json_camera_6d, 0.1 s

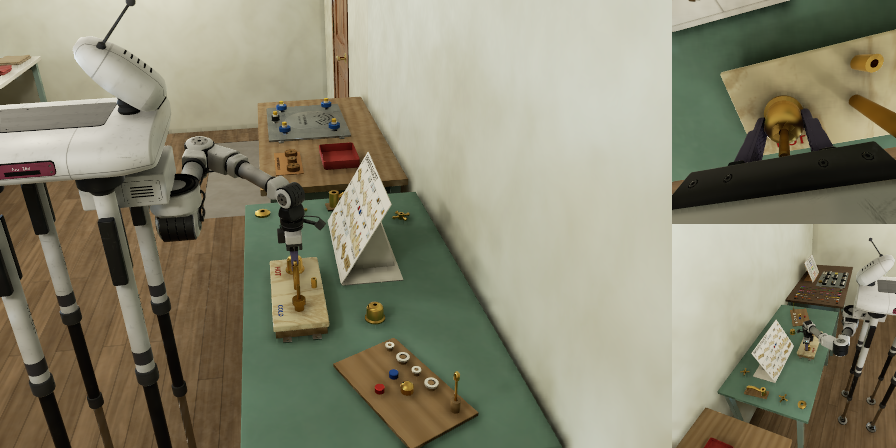R -126 116 1823, 2 88 47, 14 46 -88, 47. Base. Camera 1027, -3 -88 -47
{"arm": {"position": [-0.126, 0.116, 1.823], "rotation": [0.991, -0.079, 0.111, 0.136, 0.462, -0.876], "gripper": 0.047}, "base": [0.000, 0.000, 0.000]}

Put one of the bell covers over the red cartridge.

{"arm": {"position": [-0.126, 0.116, 1.823], "rotation": [0.991, -0.077, 0.112, 0.135, 0.464, -0.875], "gripper": 0.063}, "base": [0.000, 0.000, 0.000]}
